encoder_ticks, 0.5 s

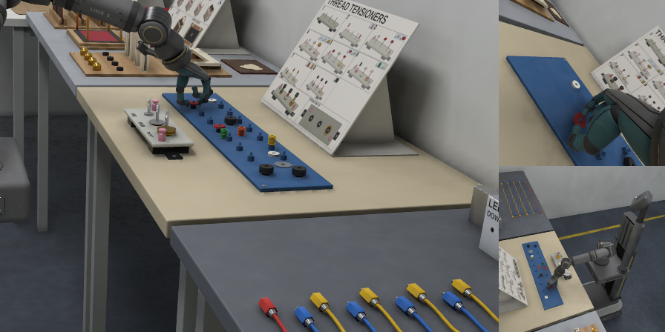R joints 106 -50 106 99 77 39 -41, 556 187 13, 4 1 -100, 97 23 4, 9, tips 15 23 90, 15 53 92, 6 36 57. Torso joints 438. Base. Camera 35 -1536 470, 34 89 -31, 94 -33 8
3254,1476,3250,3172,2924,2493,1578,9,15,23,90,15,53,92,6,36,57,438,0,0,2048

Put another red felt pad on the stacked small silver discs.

3187,1514,3169,3217,2869,2514,1620,0,15,26,89,15,48,90,6,37,55,439,0,0,2048
